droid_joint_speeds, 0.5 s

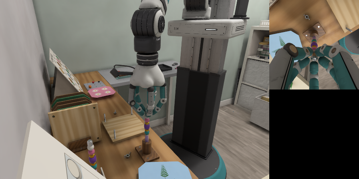R joints -14 55 82 0 43 -144, 660 154 176, 0 0 -100, -93 37 0, 18, tips 0 -18 146, 16 -5 146, 10 14 146, -10 14 146, -17 -5 146. Torso joints 864. Camera 1028 454 444, -67 -64 -38, -68 73 -2

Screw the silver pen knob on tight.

[0.00, 0.00, 0.01, 0.01, -0.01, -0.88, 0.88, 0.000, 0.000, 0.000, 0.000, 0.000, 0.000, 0.000, 0.000, 0.000, 0.000, 0.000, 0.000, 0.000, 0.000, 0.000, 0.000]
